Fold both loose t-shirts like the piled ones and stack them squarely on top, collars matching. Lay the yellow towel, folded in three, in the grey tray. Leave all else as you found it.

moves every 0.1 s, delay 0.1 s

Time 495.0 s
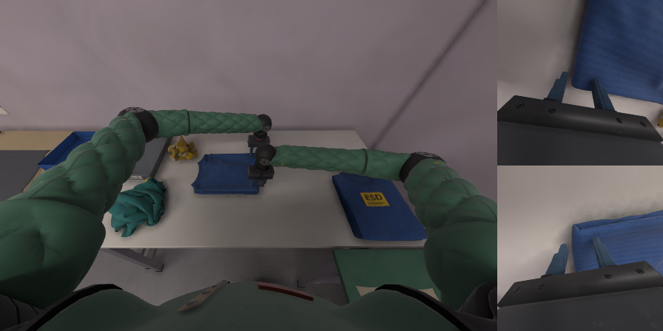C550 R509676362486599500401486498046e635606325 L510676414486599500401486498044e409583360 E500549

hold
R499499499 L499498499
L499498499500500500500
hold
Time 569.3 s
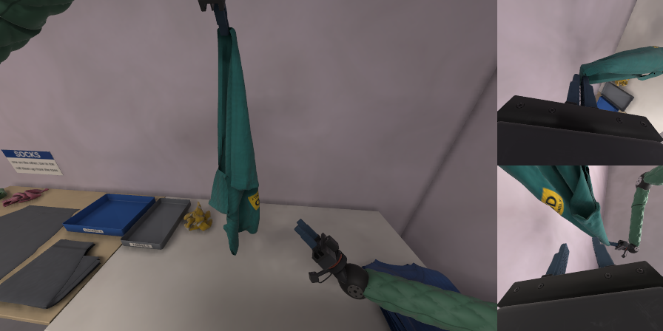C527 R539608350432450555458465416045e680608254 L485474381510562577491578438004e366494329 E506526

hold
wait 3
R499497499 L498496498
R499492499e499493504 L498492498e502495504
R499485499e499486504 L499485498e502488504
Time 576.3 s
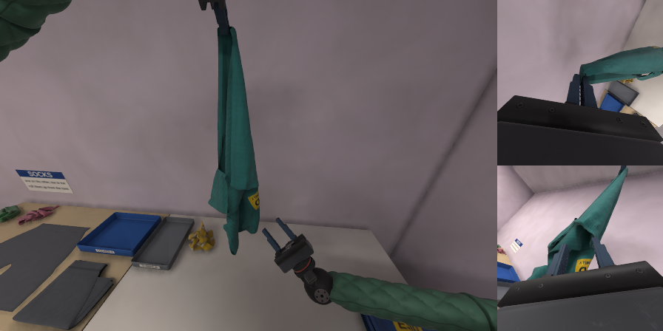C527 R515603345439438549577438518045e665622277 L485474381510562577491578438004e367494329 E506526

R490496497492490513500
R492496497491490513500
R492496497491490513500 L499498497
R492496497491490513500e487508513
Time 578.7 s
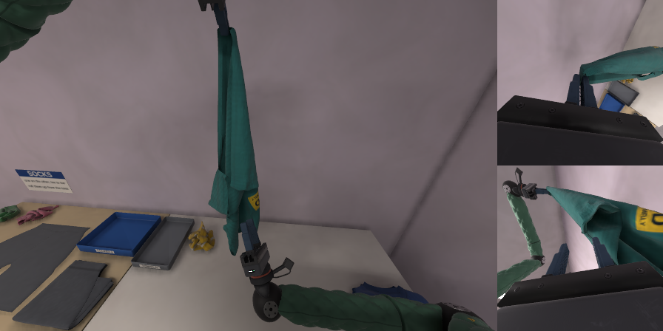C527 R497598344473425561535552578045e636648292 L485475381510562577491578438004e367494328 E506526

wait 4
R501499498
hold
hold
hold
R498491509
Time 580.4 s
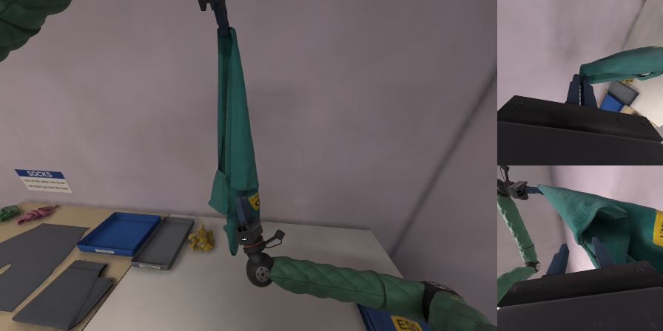C527 R492584360473426561535552578045e630641304 L485475380510562577491578438004e367494328 E506526

R497484504
R497484503
R497486502e496493510
R497486501
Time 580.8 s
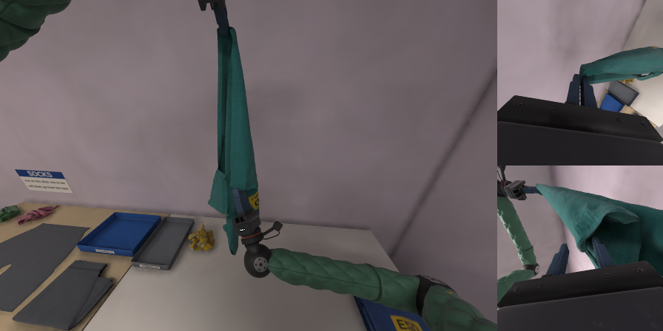C527 R491579362473426561534552578045e628639308 L485475380510562577491578438004e367494328 E506526

R497487500
R499490499
hold
hold
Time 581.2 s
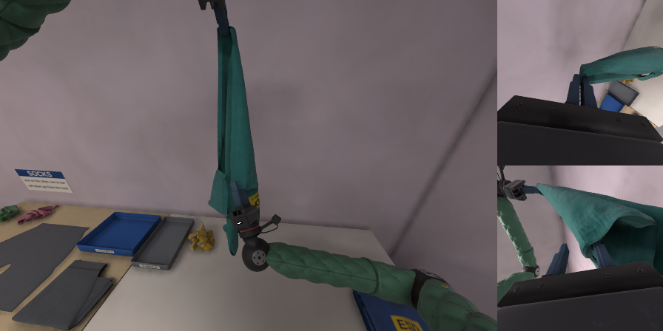C527 R490574363473426561535552578045e627638310 L485474380510562577491578438004e367494328 E506526

hold
hold
hold
hold
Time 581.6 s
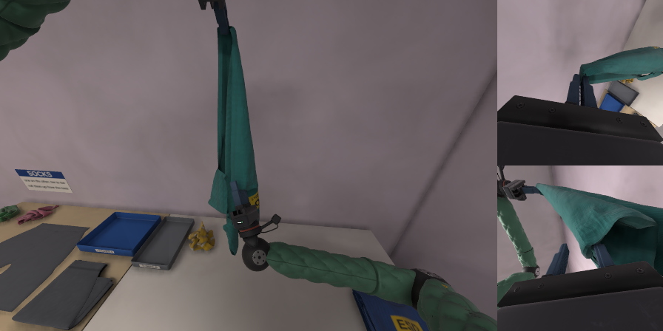C527 R490574363473426561535552578045e626638310 L485474380510562577491578438004e367494328 E506526

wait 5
R501499498
hold
R500496498
R498492499500500500491
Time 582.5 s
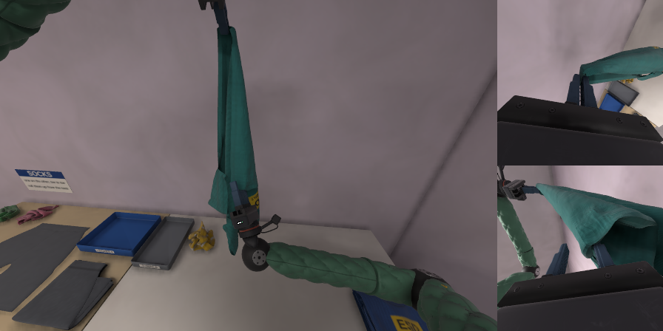C527 R489574363473426562535552578045e626638310 L485474380510562577491578438004e367494328 E506526

R498492499
hold
hold
R501498498501500500491
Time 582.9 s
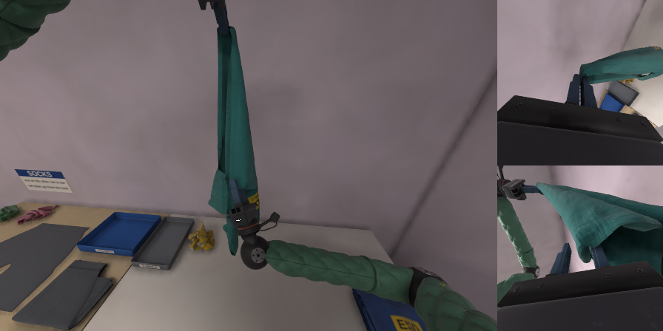C527 R489573363473426562535552578036e625638311 L485474380510562577491578438004e367494328 E506526

hold
hold
R501499498500500500491
hold
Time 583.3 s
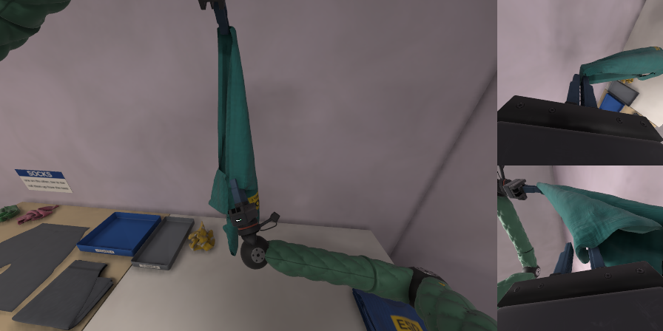C527 R489573363473426561535552578018e625637311 L485474380510562577491578438004e367494328 E506526

R501499498500500500491
hold
R501498498500500500492
hold
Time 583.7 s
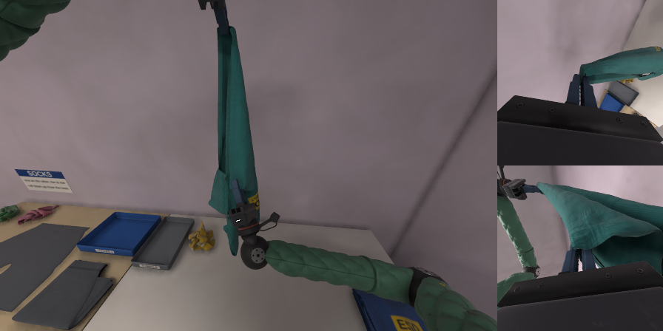C527 R489573363473426561535552578003e625638311 L485474380510562577491578438004e367494328 E506526

hold
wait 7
R507497492 L500509498498500500500
R512495485 L498520499495500500500
R514495481500501501500e512497493 L497525500493500501500
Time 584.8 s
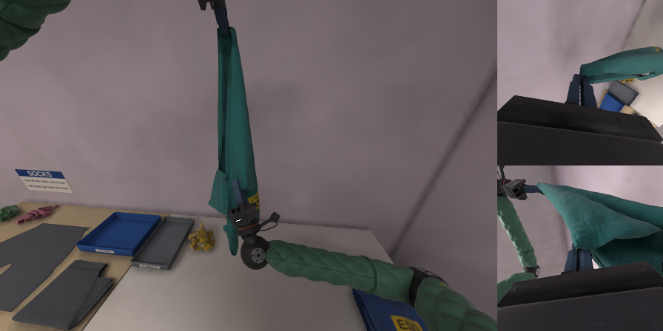C527 R490572361473426561535552578003e627638310 L485477380510564576491577437004e366496329 E506526

R513494482e511497493 L497525500493500501500
R513494482 L497525500494500501500
R514494483 L497525500493500500500
R521492487 L496521500492500501500
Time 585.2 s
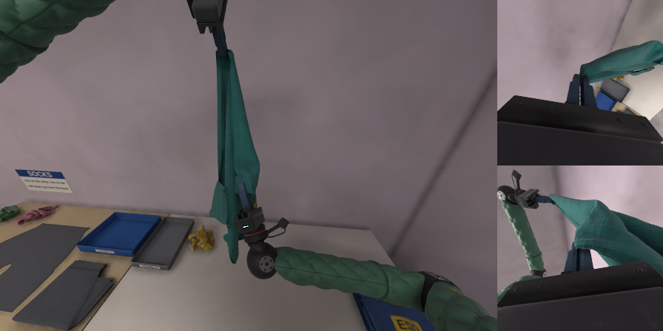C527 R496571353474426562535552578003e632637306 L483490382509572568490569428004e364501331 E506526

R528489493 L494518500492500501500
R531488496e530483486 L493517500492500501500e497510504
R531488496e530481486 L493516500491500501500
R531488496e530481485 L492515500491500501500
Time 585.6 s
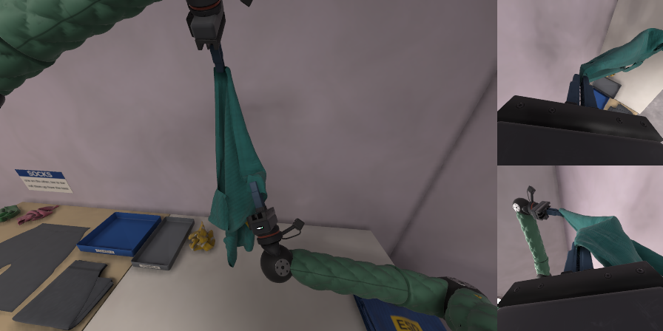C527 R506567351474426562535552578003e643632300 L480497382508579560489561422004e362505331 E506526

R531488496 L493516500491500501500
R530488497 L492516501492500501500
R528489497 L492515501492500501500
R518493497 L495508499
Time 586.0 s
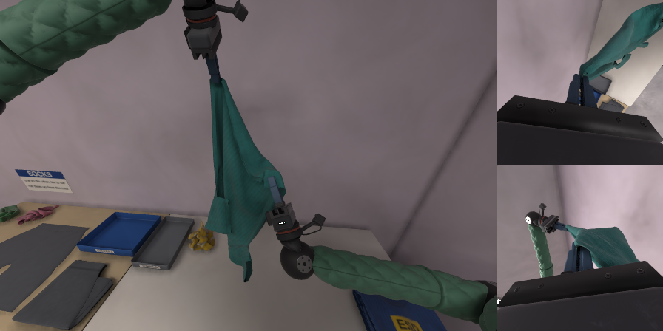C527 R518562350474426562535552578003e655625292 L476504384507586550488551415004e360509332 E506526

L498502498498499500500
hold
hold
hold
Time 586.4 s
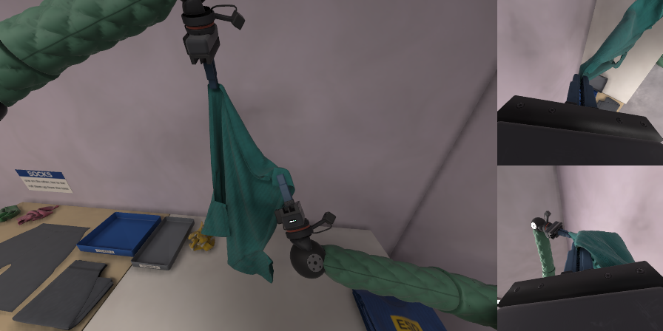C527 R521561350474426561535552578003e656624290 L475506384506588548489548413004e360509332 E506526

hold
L502498498
L503498498
hold
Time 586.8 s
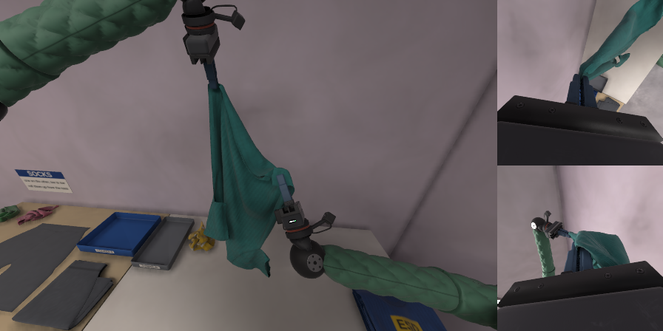C527 R521561350474426562535552578003e656624290 L475506384506588548489548413004e360509333 E506526

L501498498
hold
hold
hold
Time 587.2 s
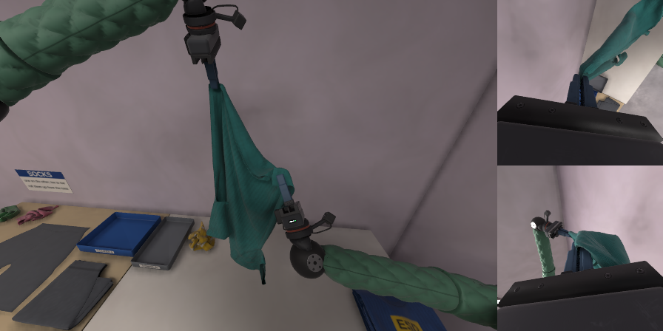C527 R521561350474426561535552578003e656624290 L476506384506588548489548413004e360509333 E506526

hold
hold
hold
hold
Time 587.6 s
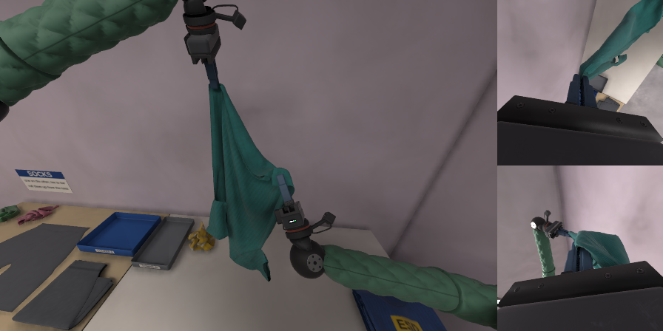C527 R521561350474426561535552578003e656624290 L476506384506588548489548413004e360509333 E506526

hold
hold
hold
hold
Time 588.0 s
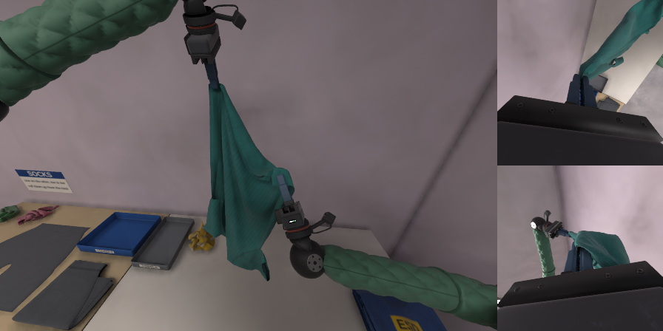C527 R521561350474426561535552578003e656624290 L476506384506588548489548413004e360509333 E506526

hold
hold
hold
hold
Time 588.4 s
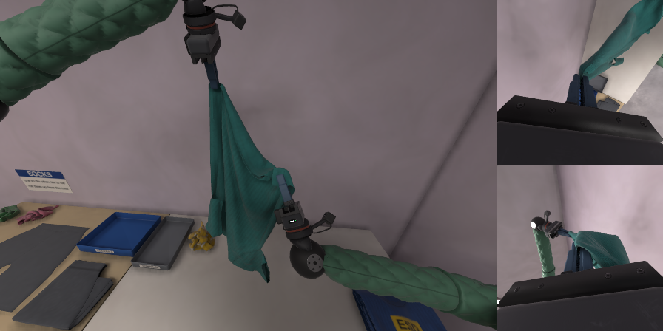C527 R521561350474426561535552578003e656624290 L476506384506588548489548413004e360509333 E506526

hold
hold
hold
hold
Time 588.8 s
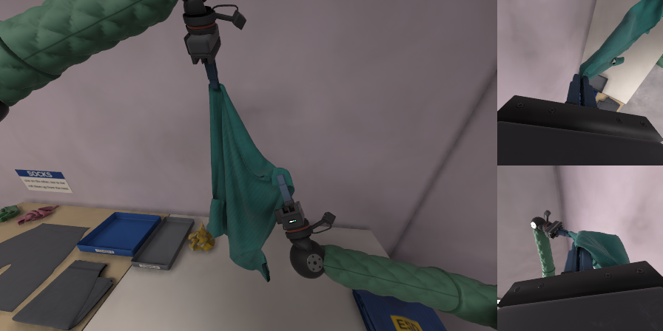C527 R521561350474426561535552578003e656624290 L476506384506588548489548413004e360509333 E506526

hold
hold
hold
hold
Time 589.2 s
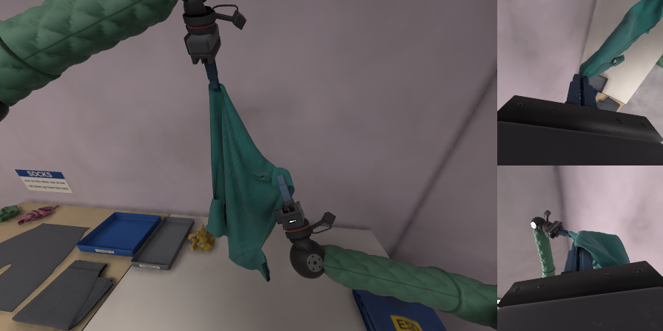C527 R521561350474426561535552578003e656624290 L476506384506588548489548413004e360509333 E506526

hold
hold
hold
hold
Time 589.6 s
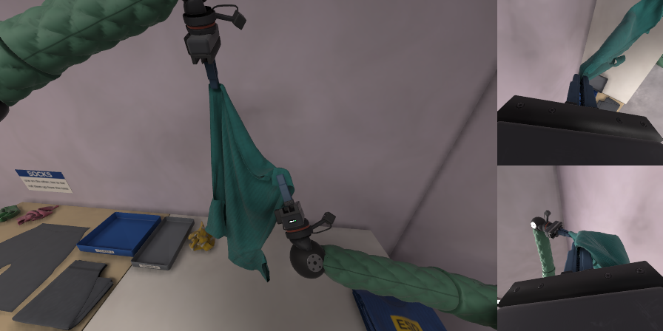C527 R521561350474426561535552578003e656624290 L476506384506588548489548413004e360509333 E506526

hold
hold
hold
hold
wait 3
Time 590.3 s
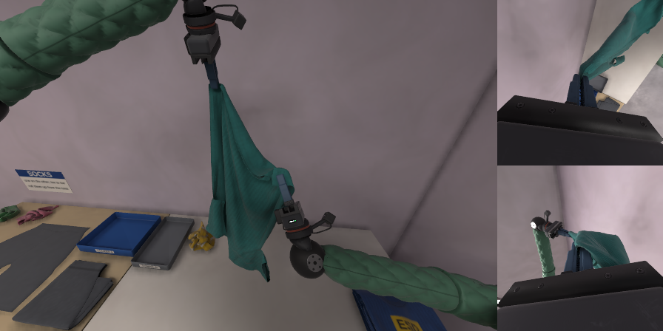C527 R521561350474426561535552578003e656624290 L476506384506588548489548413004e360509333 E506526

hold
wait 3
R499498499
R498498499
R497497499500498500500
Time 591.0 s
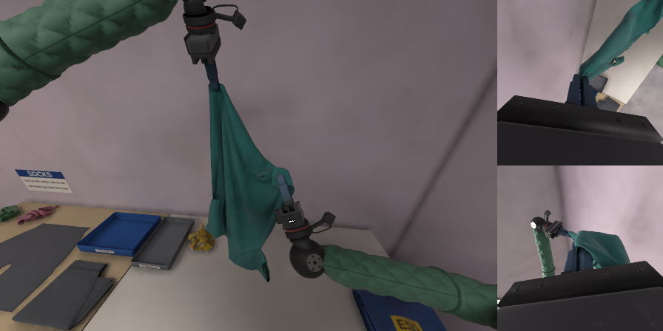C527 R520561350474426561535552578003e656624291 L476506384506588548489548413004e360509333 E506526

R496497500499496500500
R495495501499494500500
R494494501499493501500
R492493502498491501500
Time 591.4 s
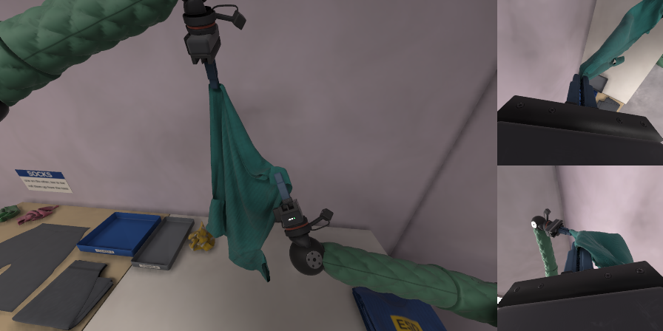C527 R518560351469426560527554580003e656623292 L476506384506588548489548413004e360509333 E506526

R491493502497489501500
R490492503497488501500e501489506 L500498498
R489492503497487502500e501489507
R488491503496485502500
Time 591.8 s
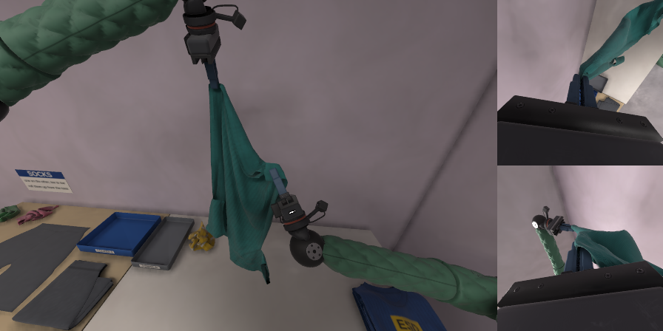C527 R515557353461428558514557581003e656619294 L476506384506588548489548413004e360509333 E506526

R487491503495484501500
R487491504494484501500
R487491504494483501500
R487491504492481501500e502486507
